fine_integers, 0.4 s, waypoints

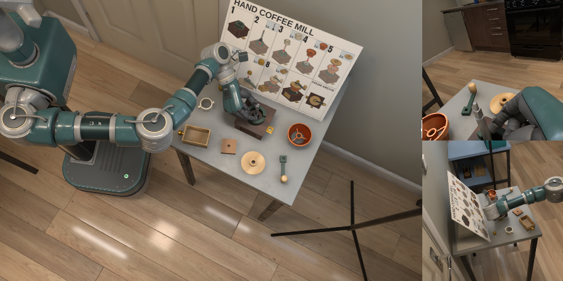R 668 43 97, 74 -8 -67, -8 -100 3, 11, tips 15 29 124, 15 66 126, 6 43 73, -10 41 65, -21 40 59. Base. Camera 612 -424 1283, -6 28 -96, 99 15 -2
66820,4310,9713,28152,-875,12510,1060,1545,2865,12428,1494,6555,12580,611,4294,7340,-1004,4114,6454,-2130,3960,5871,0,0,0

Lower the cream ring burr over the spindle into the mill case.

65507,4503,11090,28121,-906,12570,1079,1539,2860,12428,1477,6522,12571,607,4311,7389,-1004,4014,6554,-2094,3968,5884,-23,-11,-8
